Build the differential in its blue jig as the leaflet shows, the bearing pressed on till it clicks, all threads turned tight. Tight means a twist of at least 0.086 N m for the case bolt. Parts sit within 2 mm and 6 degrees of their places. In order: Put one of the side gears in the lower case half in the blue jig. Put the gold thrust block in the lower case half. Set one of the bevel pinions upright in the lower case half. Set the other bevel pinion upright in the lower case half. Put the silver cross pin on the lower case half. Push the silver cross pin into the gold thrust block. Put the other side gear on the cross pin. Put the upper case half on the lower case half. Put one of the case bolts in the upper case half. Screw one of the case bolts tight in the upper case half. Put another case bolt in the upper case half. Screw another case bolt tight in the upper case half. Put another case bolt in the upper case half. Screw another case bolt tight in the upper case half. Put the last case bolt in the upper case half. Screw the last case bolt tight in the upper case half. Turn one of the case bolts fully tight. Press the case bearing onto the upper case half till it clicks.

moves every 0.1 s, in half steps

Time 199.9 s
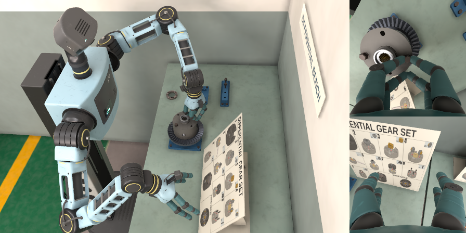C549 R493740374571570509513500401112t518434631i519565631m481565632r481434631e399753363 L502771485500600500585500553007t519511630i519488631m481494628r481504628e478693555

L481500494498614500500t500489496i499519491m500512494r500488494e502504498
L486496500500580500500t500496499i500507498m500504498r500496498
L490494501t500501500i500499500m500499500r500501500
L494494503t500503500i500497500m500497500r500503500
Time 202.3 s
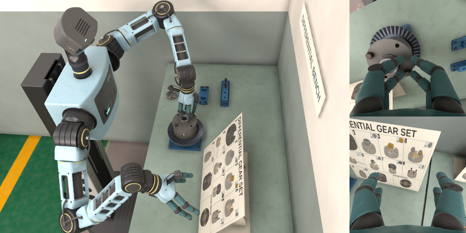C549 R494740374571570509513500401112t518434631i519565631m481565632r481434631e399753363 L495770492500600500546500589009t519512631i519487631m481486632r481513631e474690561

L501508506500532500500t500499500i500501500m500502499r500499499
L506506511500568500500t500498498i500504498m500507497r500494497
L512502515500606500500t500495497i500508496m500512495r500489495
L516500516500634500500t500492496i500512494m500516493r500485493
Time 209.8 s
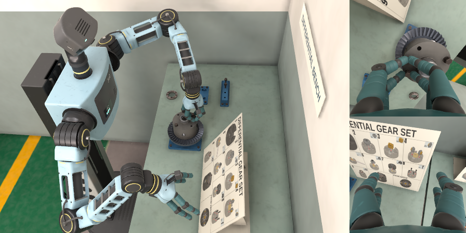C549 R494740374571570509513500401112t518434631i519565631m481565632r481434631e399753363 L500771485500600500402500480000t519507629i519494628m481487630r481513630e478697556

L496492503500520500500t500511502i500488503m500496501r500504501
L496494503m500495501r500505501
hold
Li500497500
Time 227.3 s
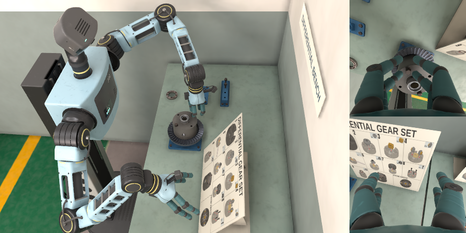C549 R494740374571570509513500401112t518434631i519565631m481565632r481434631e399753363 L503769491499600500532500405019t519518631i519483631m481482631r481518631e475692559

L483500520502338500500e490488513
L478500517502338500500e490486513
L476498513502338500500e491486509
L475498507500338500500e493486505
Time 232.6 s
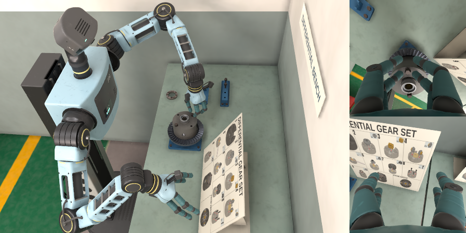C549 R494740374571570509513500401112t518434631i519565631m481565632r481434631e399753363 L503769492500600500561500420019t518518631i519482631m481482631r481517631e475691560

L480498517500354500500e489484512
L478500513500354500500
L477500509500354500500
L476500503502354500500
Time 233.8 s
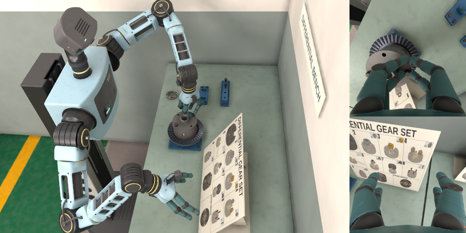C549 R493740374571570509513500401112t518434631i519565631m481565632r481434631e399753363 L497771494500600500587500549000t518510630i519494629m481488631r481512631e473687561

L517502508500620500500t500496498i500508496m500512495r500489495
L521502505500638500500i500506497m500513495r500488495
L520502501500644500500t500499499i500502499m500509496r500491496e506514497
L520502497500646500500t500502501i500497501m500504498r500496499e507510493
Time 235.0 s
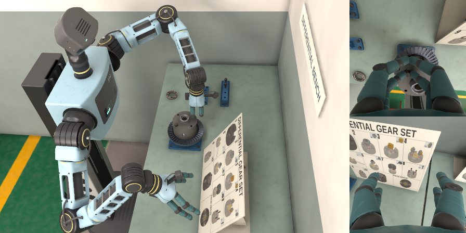C549 R494740374571570509513500401112t518434631i519565631m481565632r481434631e399753363 L504771489499600501488501401000t518509629i519496628m481489630r481513631e477693557

L494494497498540500500t500506502i500490502m500498500r500500499
L497486504498496498500t500509502i500486503m500493501r500506500
L499478510500458498500t500509502i500487503m500492501r500507500
L500472514500422500500
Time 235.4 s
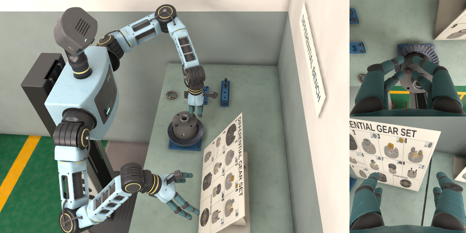C549 R494740374571570509513500401112t518434631i519565631m481565632r481434631e399753363 L504769489500600500490500401018t518518631i519484631m481483631r481517631e476692557

L498470516500404500500m500497500
L498476514500422500500r500501500
L497484508500452500500
hold
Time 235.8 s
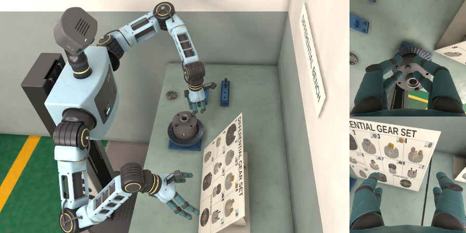C549 R493740374571570509513500401112t518434631i519565631m481565632r481434631e399753363 L504765491500600500529500404022t518519631i519481631m481481631r481519631e475690559

L498498502
hold
hold
L504496512t500502500i500497500m500498500r500502500
L509492525e492494513
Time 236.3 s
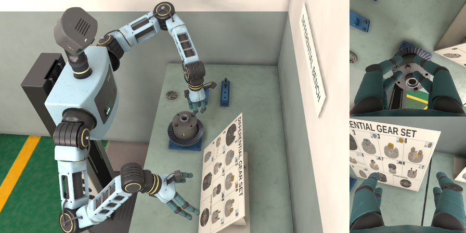C549 R494740374571570509513500401112t518434631i519565631m481565632r481434631e399753363 L504765491499600500531500405022t518520631i519481631m481481631r481520631e475690560

L525492551500498500500i500498500e484496528
L539494578500494500500
L555502610500494500500
L568510632500492500500
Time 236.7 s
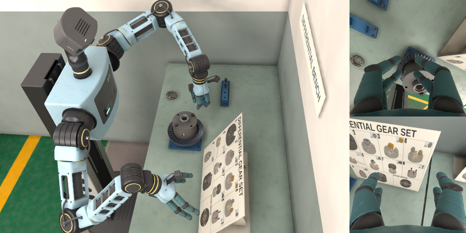C549 R493740374571570509513500401112t518434631i519565631m481565632r481434631e399753363 L509764501499600500532500405026t518521631i519479631m481479631r481521631e472691566

L574520645502492500500
L577530653502492500500
L577538653502492500500e478524533
L577544653502492498500
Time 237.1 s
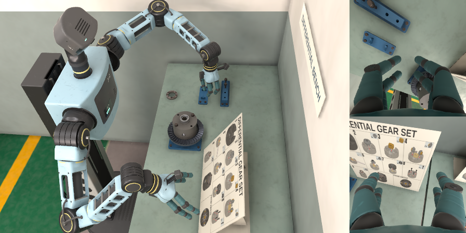C549 R494740374571570509513500401112t518434631i519565631m481565632r481434631e399753363 L522768524499600499537500407026t518521631i519479631m481479631r481521631e467695574

L574552645502494498500
L569558636502494498500
L558560613502494498500
L544558591
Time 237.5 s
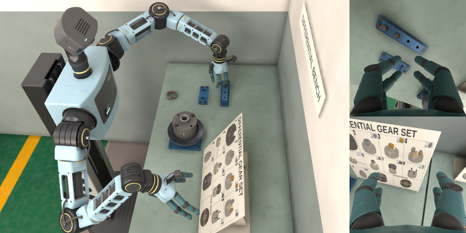C549 R494740374571570509513500401112t518434631i519565631m481565632r481434631e399753363 L533777546499600499540500408026t518521631i519479631m481479631r481521631e466700575

L531548563
L519534540502498498500
L509520521
hold
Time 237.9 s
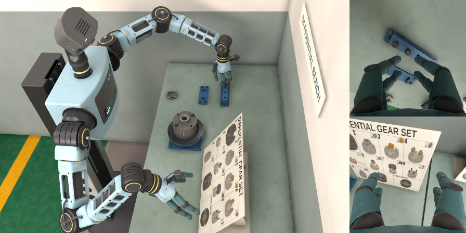C549 R494740374571570509513500401112t518434631i519565631m481565632r481434631e399753363 L538783554499600500541500409026t518521631i519479631m481479631r481521631e468704574

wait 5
L498498500
hold
hold
L500498498
hold
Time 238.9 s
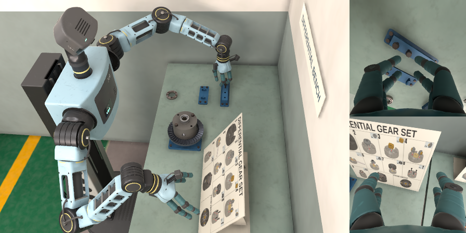C549 R494740374571570509513500401112t518434631i519565631m481565632r481434631e399753363 L538784554500600500541500409026t518521631i519479631m481479631r481521631e468704574

hold
hold
hold
L498506500500502500500
L498514498500504498500t500499500i500501500m500501500
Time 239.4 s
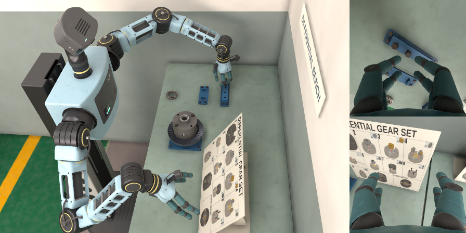C549 R494740374571570509513500401112t518434631i519565631m481565632r481434631e399753363 L538784554499600500541500409026t518521631i519479631m481479631r481521631e468704574

L500526498500506498500t500495499i500508498m500507498r500493499
L500532498t500498500i500502500m500502500r500498500
L500530500t500494498i500509497m500509497r500491497
L498524500t500496501i500504501m500503501r500496501
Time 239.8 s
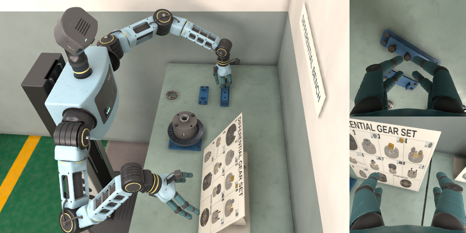C549 R494740374571570509513500401112t518434631i519565631m481565632r481434631e399753363 L538789554500600500539500408016t518517630i519485630m481485630r481516630e469706573

Lm500503501r500497501
Lt500497501i500502501m500502501r500498501
Lt500495500i500503501m500503501r500496501
Lt500496498i500505498m500504498r500496498
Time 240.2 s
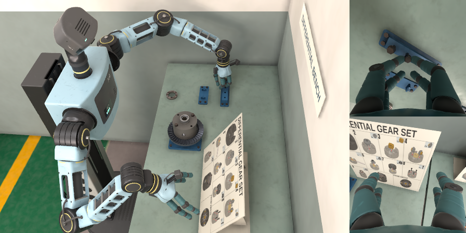C549 R494740374571570509513500401112t518434631i519565631m481565632r481434631e399753363 L538790554500600500539500408010t518513632i519487632m481488631r481513631e469707572

Lt500491496i500514494m500512495r500488495
Lt500487493i500523488m500519490r500481490
Lt500485493i500524487m500519490r500481490
Li500524487
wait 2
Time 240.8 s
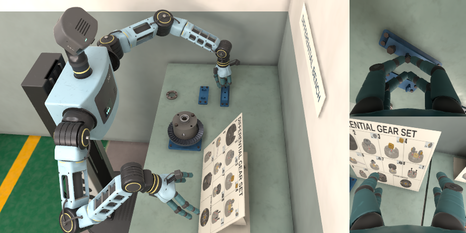C549 R494740374571570509513500401112t518434631i519565631m481565632r481434631e399753363 L538790554500600500539500408007t518511630i519488631m481495628r481506628e469707572

hold
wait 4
L498488500
L498476500
L498458500
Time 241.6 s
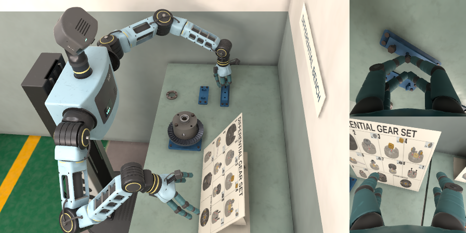C549 R494740374571570509513500401112t518434631i519565631m481565632r481434631e399753363 L538789554500600500539500408007t518511630i519488631m481495628r481506628e469706573

L496444499
L491422491500494500500
L481404478500488500500e486456514
L460394455500478502500
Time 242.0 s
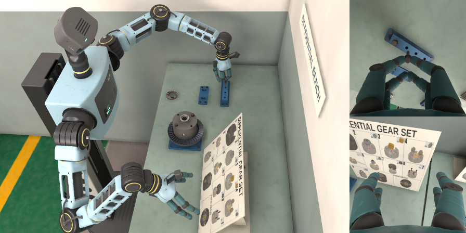C549 R494740374571570509513500401112t518434631i519565631m481565632r481434631e399753363 L537777552501600500542500409007t518511630i519488631m481495628r481506628e467702575

L436392430500470502500
L415402406500466502500
L403418390500464502500
L393436379500462502500
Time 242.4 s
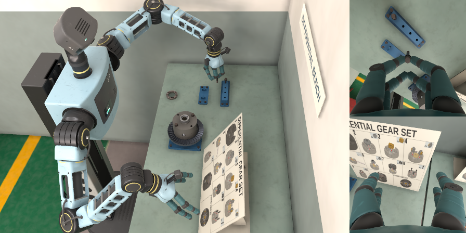C549 R493740374571570509513500401112t518434631i519565631m481565632r481434631e399753363 L525762538501600500558500418007t518511630i519488631m481495628r481506628e461695579

L388450374500462502500e492470499
L386462372498462502500e502468488
L384470370498464502500
L382478371498464502500
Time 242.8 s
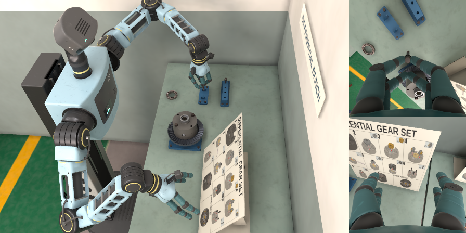C549 R494740374571570509513500401112t518434631i519565631m481565632r481434631e399753363 L507756518501600500573499432007t518511630i519488631m481495628r481506628e461690579

L382484369498464502500
L386490374498464502500
L391496379498466502500e541464432
L405500396498470502500e539466430
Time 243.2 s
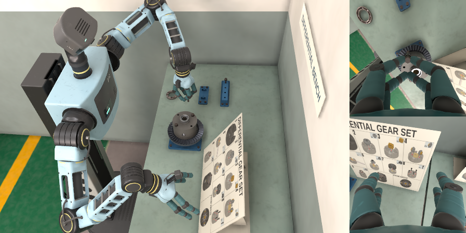C549 R494740374571570509513500401112t518434631i519565631m481565632r481434631e399753363 L490754498501600501584499447007t518511630i519488631m481495628r481506628e466685571

L420502414498476502500e533470433
L441504437498482502500
L458504457498488502500i500525486
L475502477498492502500
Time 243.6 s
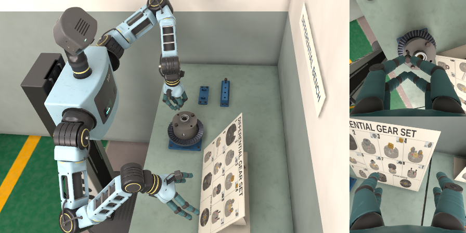C549 R494740374571570509513500401112t518434631i519565631m481565632r481434631e399753363 L481755488501600501589500455007t518511630i519488631m481495628r481506628e470681562

L487502490
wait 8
L498500502
hold
hold
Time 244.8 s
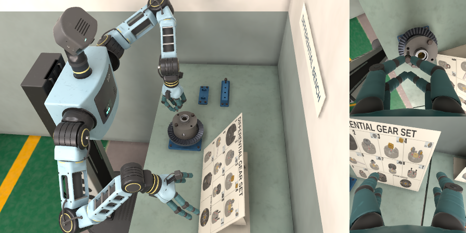C549 R494740374571570509513500401112t518434631i519565631m481565632r481434631e399753363 L480755487500600500590500456007t518511630i519488631m481495628r481506628e471680560

L499506504
L499516504
L499526506
L501534506
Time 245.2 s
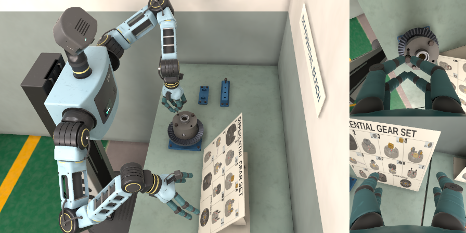C549 R494740374571570509513500401112t518434631i519565631m481565632r481434631e399753363 L480758487500600500590500456007t518511630i519488631m481495628r481506628e471681560

L501532504
L498526502
L498520502
L498514502
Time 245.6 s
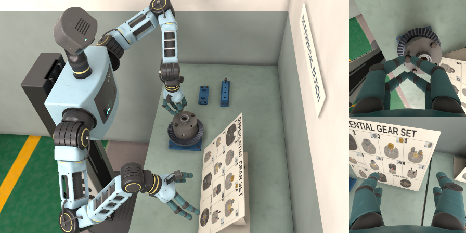C549 R494740374571570509513500401112t518434631i519565631m481565632r481434631e399753363 L480762488500600500590501456007t518511630i519488631m481495628r481506628e472683560

Lt501487495
hold
hold
hold
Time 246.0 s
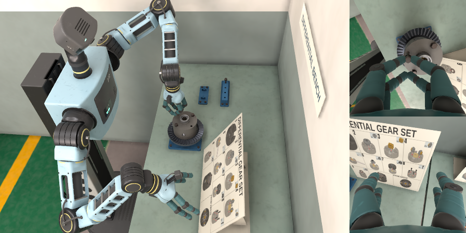C549 R494740374571570509513500401112t518434631i519565631m481565632r481434631e399753363 L481763488500600500590500456007t519512631i519489630m481495628r481506628e473684560

L496510501
L498522500
L498534500
L498540502
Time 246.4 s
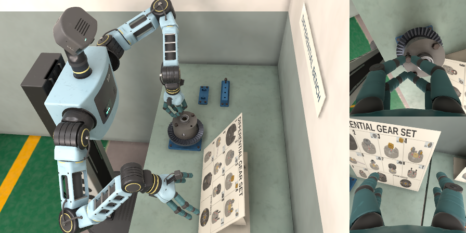C549 R493740374571570509513500401112t518434631i519565631m481565632r481434631e399753363 L481766488500600500590500456007t519512631i519489630m481495628r481506628e473685559

L498538502
L498530502498506498500t499485494
L493518505498532498500
L489508508500566498500e499504504
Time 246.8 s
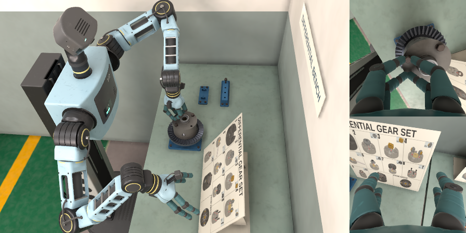C549 R493740374571570509513500401112t518434631i519565631m481565632r481434631e399753363 L480771488500600500586500449007t518512631i519489630m481495628r481506628e475687559

L486504514500604500500e495502509
L484502518500632500500e492504515
L487502522500648500500e489508526
L489502526500656500500e489512524
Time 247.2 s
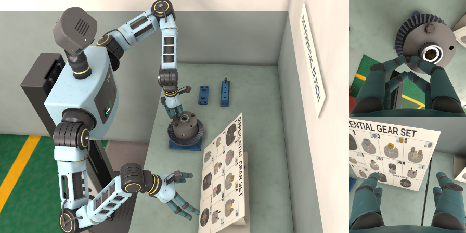C549 R493740374571570509513500401112t518434631i519565631m481565632r481434631e399753363 L478771490501600500534499406007t518512631i519489630m481495628r481506628e473688561

L496502527500658500500e487508526
L500502528502660502500
L505502526502660502500
L511502525502660500500
